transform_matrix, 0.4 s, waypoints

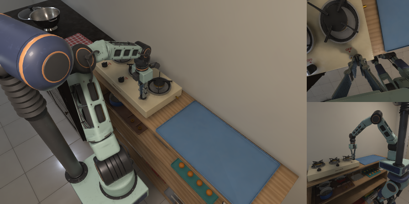R 406 308 146, 0 0 -100, -1 -100 0, 11. Base. Camera -69 -316 980, 43 49 -76, 76 -66 1
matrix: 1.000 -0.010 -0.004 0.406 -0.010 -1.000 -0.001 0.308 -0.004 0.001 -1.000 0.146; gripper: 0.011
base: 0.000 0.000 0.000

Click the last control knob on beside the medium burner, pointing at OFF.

matrix: 1.000 -0.010 -0.004 0.406 -0.010 -1.000 -0.001 0.334 -0.004 0.001 -1.000 0.140; gripper: 0.000
